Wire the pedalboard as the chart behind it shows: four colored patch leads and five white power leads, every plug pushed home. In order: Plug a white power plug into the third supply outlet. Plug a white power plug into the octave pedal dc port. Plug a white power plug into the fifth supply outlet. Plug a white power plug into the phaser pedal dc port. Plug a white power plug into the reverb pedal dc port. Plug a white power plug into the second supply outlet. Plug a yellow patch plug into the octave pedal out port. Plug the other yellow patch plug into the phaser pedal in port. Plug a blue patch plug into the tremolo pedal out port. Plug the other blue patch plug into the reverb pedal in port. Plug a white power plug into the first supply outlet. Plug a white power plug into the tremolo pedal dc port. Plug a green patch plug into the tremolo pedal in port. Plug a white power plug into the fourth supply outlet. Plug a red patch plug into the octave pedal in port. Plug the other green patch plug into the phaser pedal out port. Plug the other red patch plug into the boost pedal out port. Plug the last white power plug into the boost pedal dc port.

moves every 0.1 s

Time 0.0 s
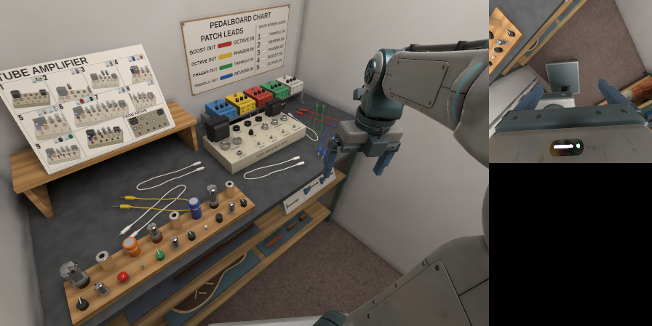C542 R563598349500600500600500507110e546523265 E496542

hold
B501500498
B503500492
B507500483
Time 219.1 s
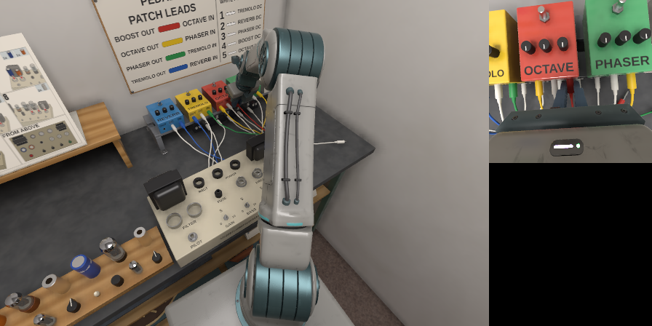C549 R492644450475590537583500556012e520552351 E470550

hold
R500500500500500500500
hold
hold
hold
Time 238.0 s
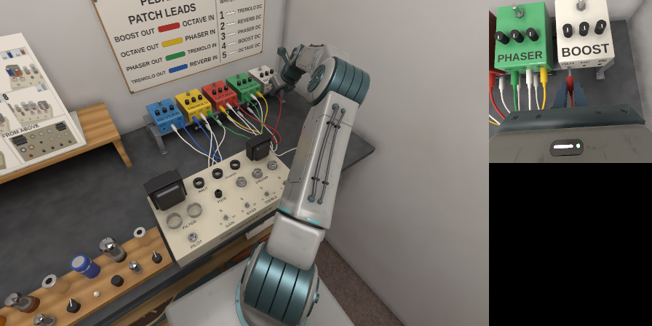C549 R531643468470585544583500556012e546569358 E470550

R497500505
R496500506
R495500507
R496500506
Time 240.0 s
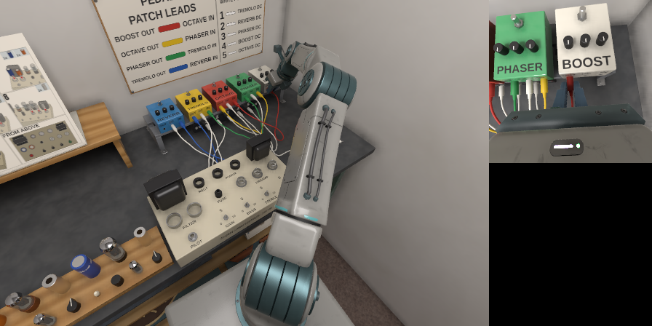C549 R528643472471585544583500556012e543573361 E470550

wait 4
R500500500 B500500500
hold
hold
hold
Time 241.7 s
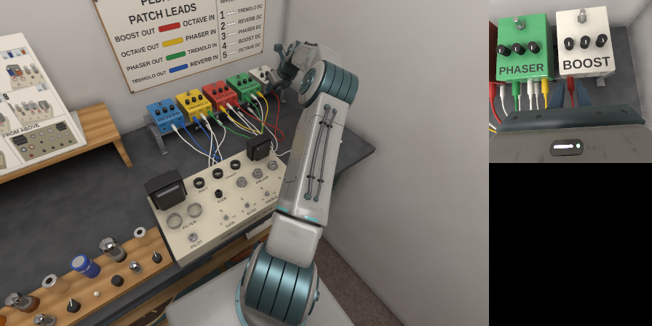C549 R529641471470584545583500555022e544571360 E470550

R516471482500511500500
R522468477500519500500
R531471471499527500500
R537478468499532500500
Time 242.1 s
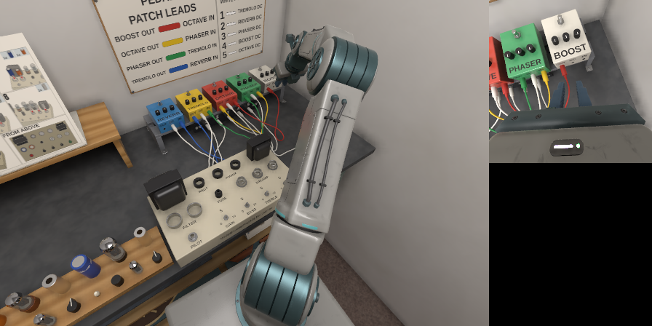C549 R538629462484584551595500530022e541554348 E470550

R538488468499534500500
R537497470499534500500
R536504472499534500500
R535508473500534500500
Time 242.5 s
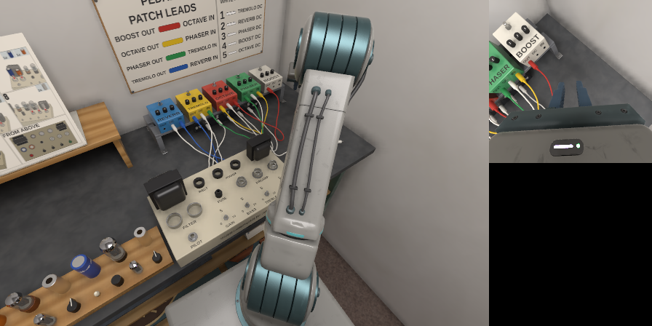C549 R555626448510585552598501479022e531542339 E470550

R534512474500535499500
R533516475499535499500
R532519476499534500500
R532521475499534500500
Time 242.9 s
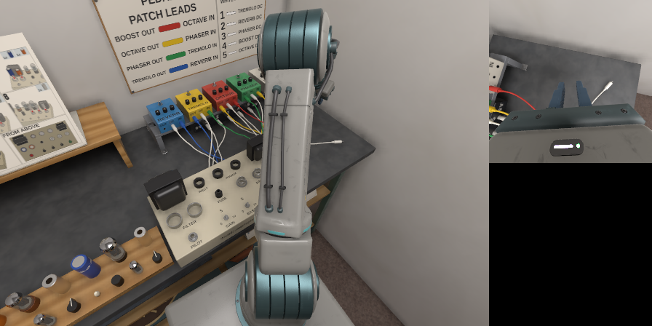C549 R569633437534585540575502433022e518543342 E470550

R532524475499535499500
R531528475499534499500
R531532476499531499500
R529533477499527500500
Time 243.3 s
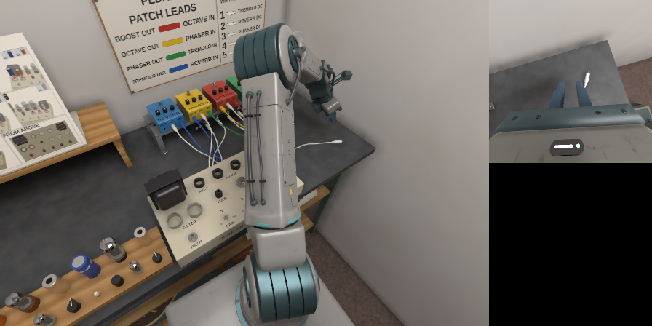C549 R583644426549585518533501406022e510553352 E470550

R523532482500521500500
R516529487500515500500
R509525492500508500500
R504519496500504500500
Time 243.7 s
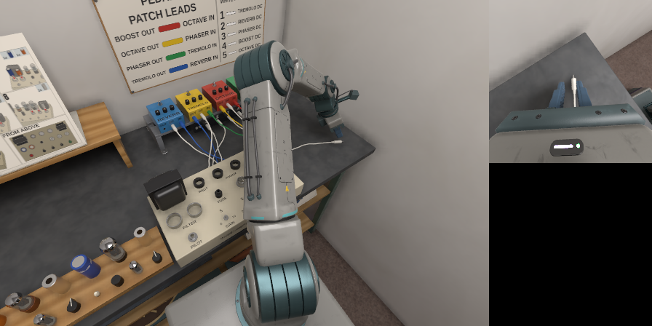C549 R590657420552585506510501400022e510562359 E470550

hold
R500502500
hold
hold
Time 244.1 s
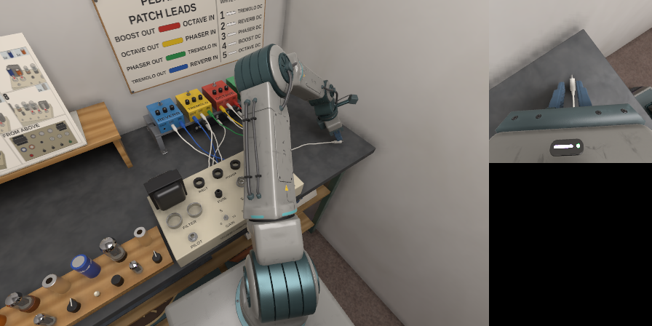C549 R591659419552585505508501400022e510564360 E470550

R500506499499500499500
R501512497
R501513497499500499500
R500510498
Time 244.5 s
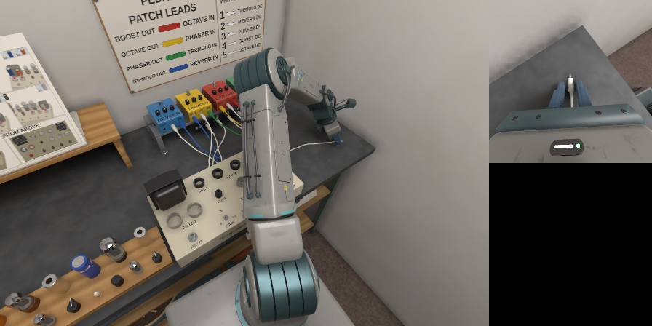C549 R591664418553585504508500400022e509566362 E470550

R500508500
R500507500
R500504500
hold
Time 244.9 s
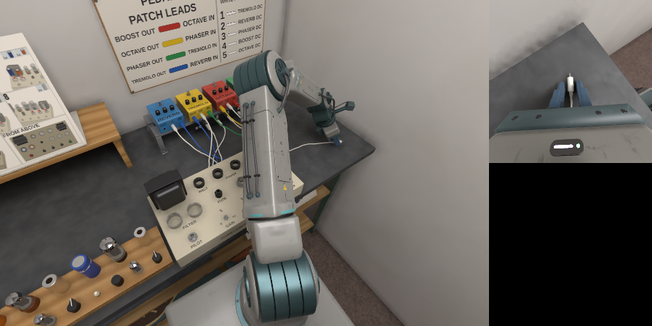C549 R591666419553584504508500400022e509568363 E470550

R500501500500500500478
hold
hold
hold
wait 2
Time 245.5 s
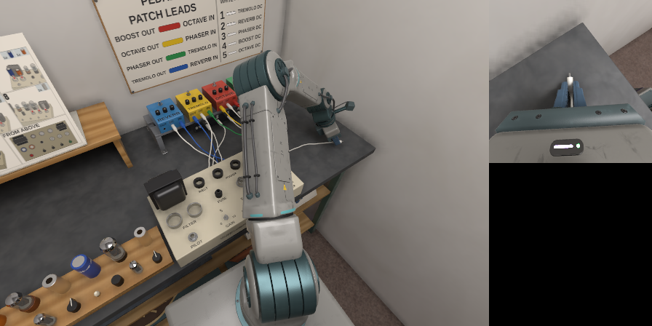C549 R591666418554584504508500400010e509568363 E470550

R496493504500499501500
R492484509500496501500
R485478517500488500500
R478478525500480500500
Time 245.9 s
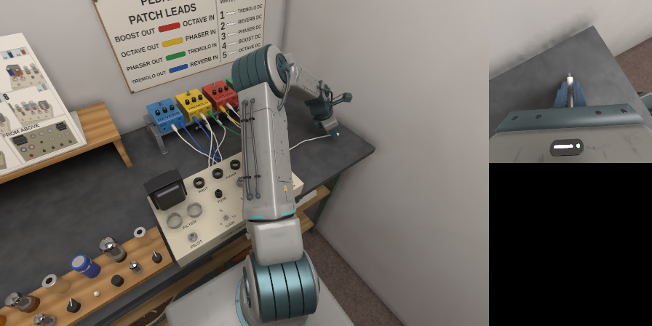C549 R586659424552585511521500402010e508564360 E470550

R473480530500473500500
R473483530500469500500
R474486528500467500500
R475489526501466501500
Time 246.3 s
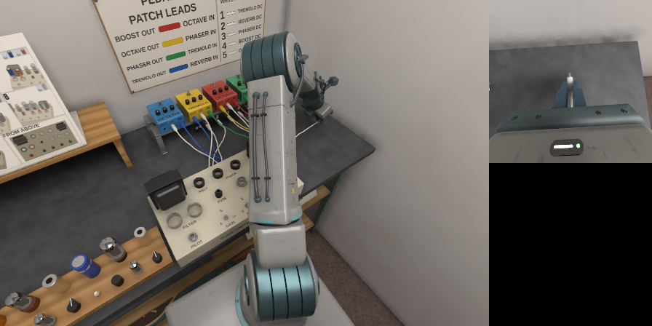C549 R575652437542585533563499422010e513555354 E470550

R475490525501466501500
R476490525500466501500
R475491524500466501500
R475491523501466501500
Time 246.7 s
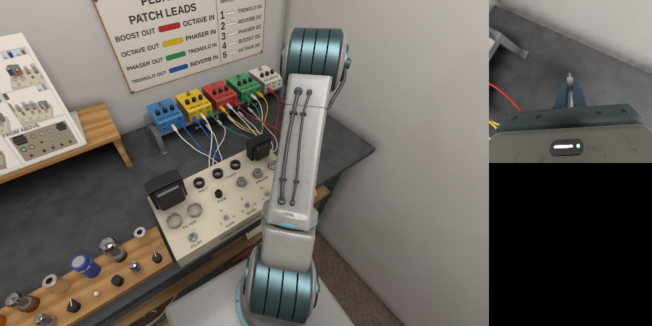C549 R564648447520585549593499463010e529550348 E470550

R475491523501466501500
R474492523500466501500
R474493524500466501500
R473493525500467501500
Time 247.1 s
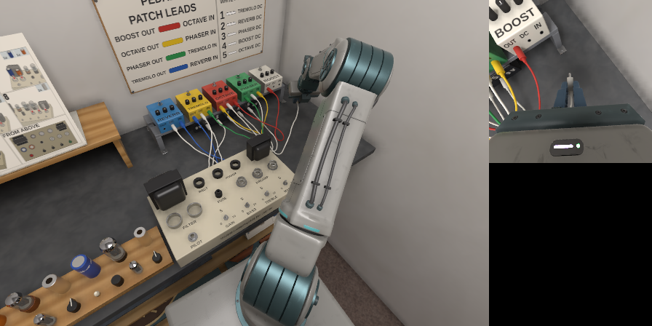C549 R553644457493585552599500513010e547555347 E470550

R473494525500469501500
R473496524501473501500
R475498523501478501500
R477499522500483501500
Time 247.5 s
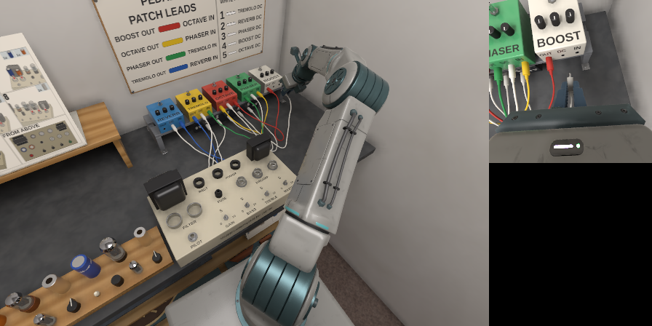C549 R541643468473585546587500549010e554569354 E470550

R482502519500489500500
R489504514500495500500
R494503507
hold
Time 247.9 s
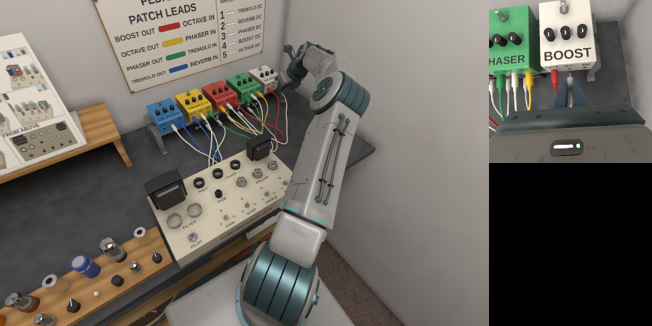C549 R537644473470585544583501556010e551578361 E470550

R500500500
hold
hold
R499499502
R498499504501499499500
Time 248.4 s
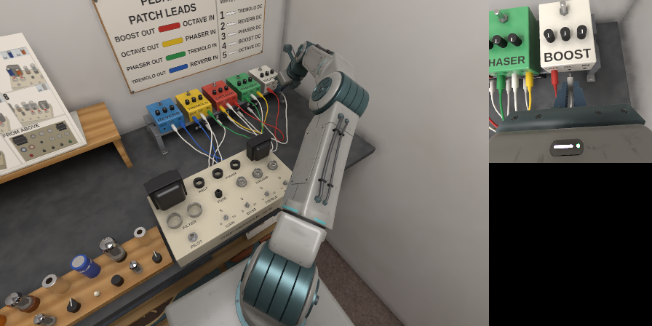C549 R537643473470585544583501556010e551578361 E470550

R498499506
R498499505
R497500505
R496500505
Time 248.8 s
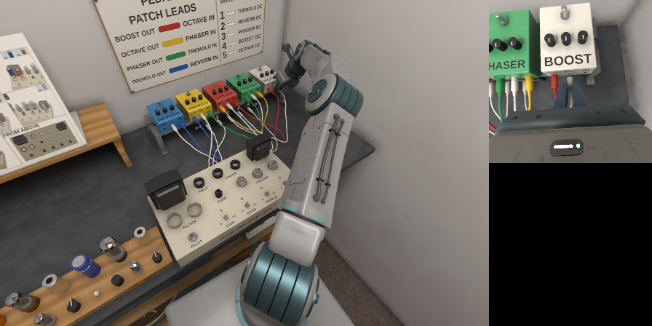C549 R536643475470585544583500556010e549580363 E470550

R496500506
R496500507
R495500508
R495500509
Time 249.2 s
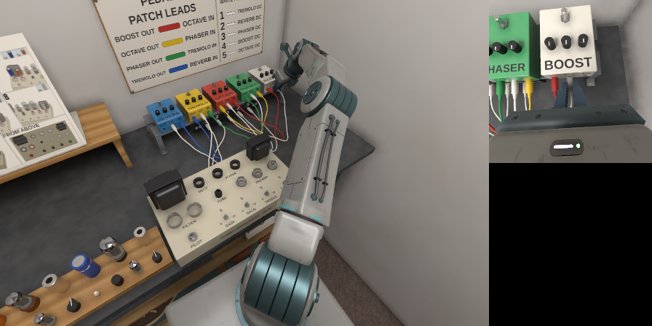C549 R535643477470585543582500557010e547583364 E470550

R495500509
hold
hold
R497500505
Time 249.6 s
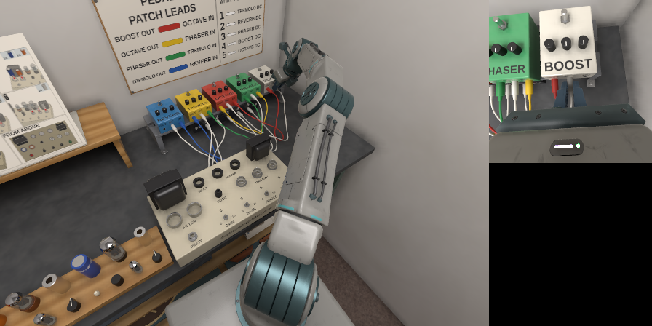C549 R534643477471586543582500557010e546584365 E470550

R498500504
hold
R498500504
R499500504
hold
R500501501500500500500
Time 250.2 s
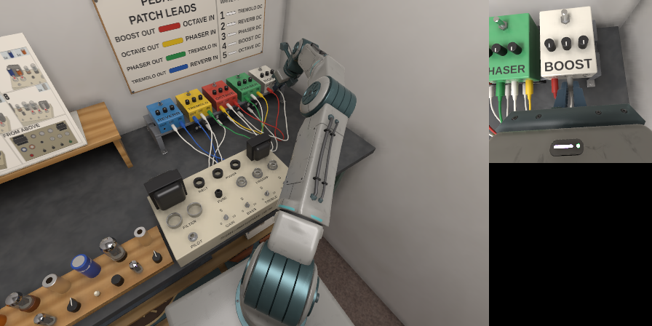C549 R535643477471585543583500556010e547583365 E470550

hold
R499501501
hold
R500500500
hold
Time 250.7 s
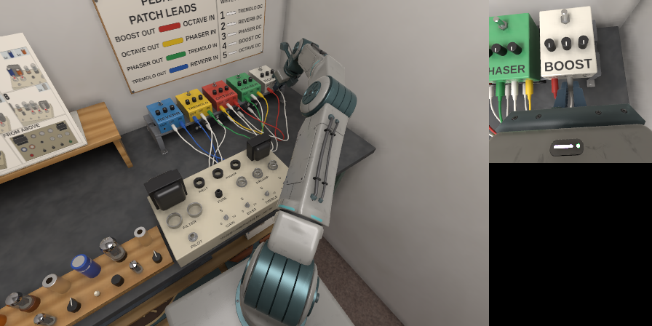C549 R535643476471585543583500556010e547582364 E470550

hold
hold
R500500500500500500511
R499500501
R499500503501500500500
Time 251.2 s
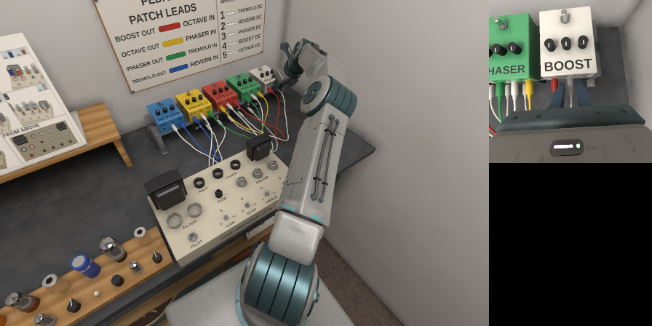C549 R535643477471585543583500556021e547583364 E470550

hold
hold
hold
hold
R503493496500501500500
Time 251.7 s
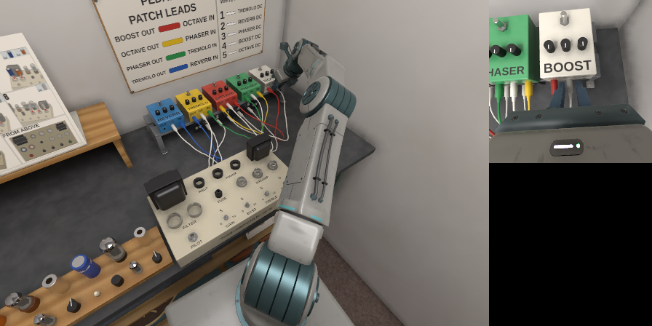C549 R535643477471585544583499556021e547583364 E470550

R506484491500502500500
R508474483499505500500
R509469476497508499500
R509466465495514498500
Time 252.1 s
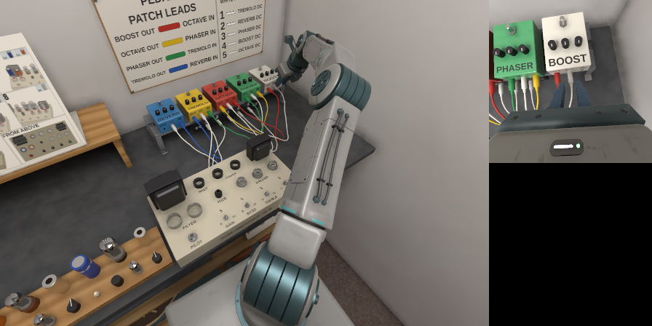C549 R538633470474586545587500550021e549570357 E470550

R508466454493519497503
R505471447491524497500
R501478443490527498503
R497485440489530499500
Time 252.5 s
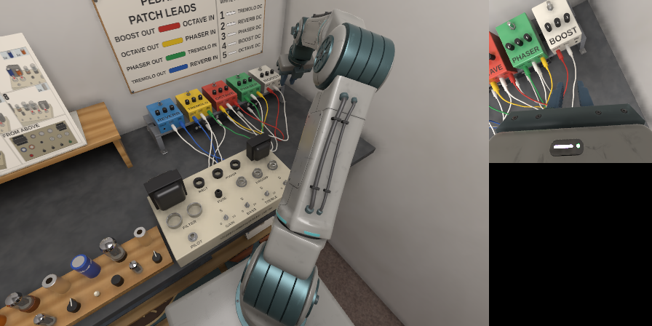C549 R540621448492591540598500518026e541546340 E470550

R494490438488531500500
R491495439487532501500
R490499439487532502503
R488503439488532504500
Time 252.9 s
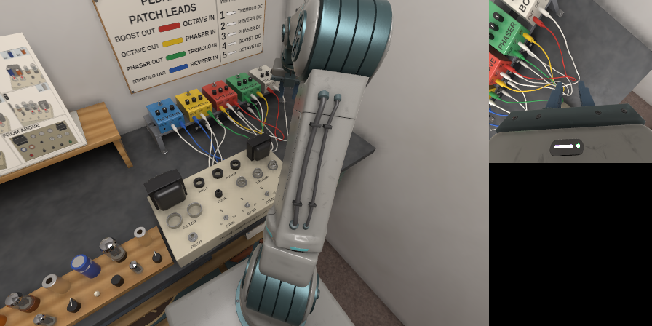C549 R537618422507597524595501470029e528532325 E470550

R485506438489531505500
R483509439490529506500
R482512440491527506503
R482514445493523506500
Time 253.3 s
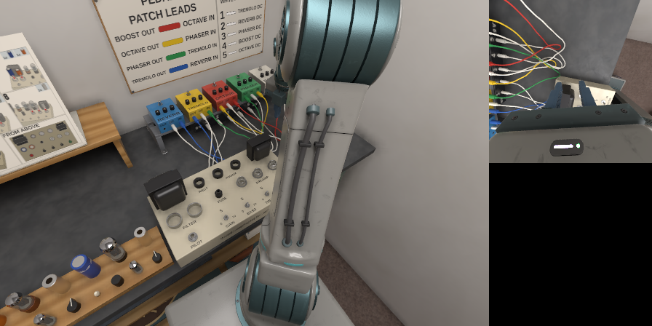C549 R530622395505600508573502432032e521526311 E470550

R483516451494519505500
R486519461496513504500
R489521471497509503500
R493521483498505502500
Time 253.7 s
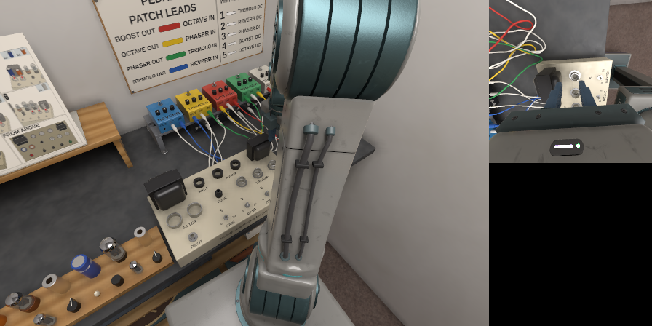C549 R524630378500600502556501417032e519523303 E470550

R497519494
R499513499
hold
hold
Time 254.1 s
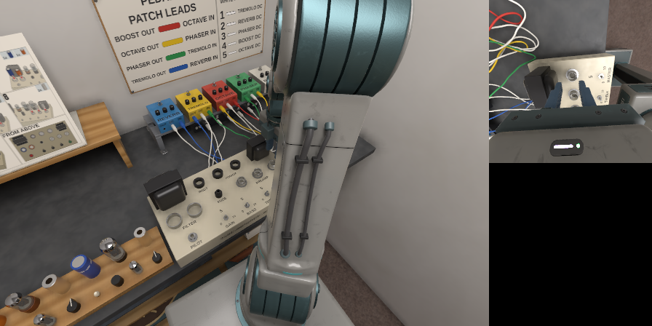C549 R523636376500600501555501416032e519524305 E470550

hold
R502505500
R503510498499500500500
R502516498e506503510
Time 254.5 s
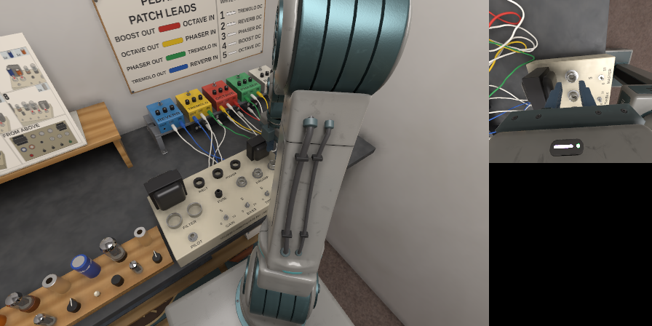C549 R524638376499600500555501417032e520524307 E470550

R500520499
R500520500
R500516500
R500512500
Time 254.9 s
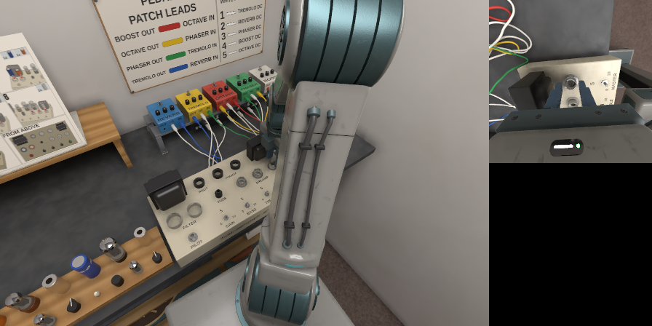C549 R524646375500600500555500416032e522526312 E470550

R500508500
hold
R500501500
hold
